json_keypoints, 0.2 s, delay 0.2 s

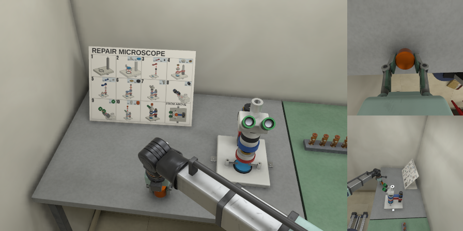R 596 -436 33, 0 -20 -98, -100 0 0, 42. Base. Camera 486 142 891, 9 -73 -67, -99 -12 1
{"arm": {"points": [596.0, -412.1, 150.5, 626.9, -436.3, 32.9, 564.8, -436.0, 33.0]}, "base": [0.0, 0.0, 0.000]}

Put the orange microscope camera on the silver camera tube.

{"arm": {"points": [589.6, -421.1, 199.4, 615.5, -445.2, 81.8, 563.3, -445.0, 81.9]}}
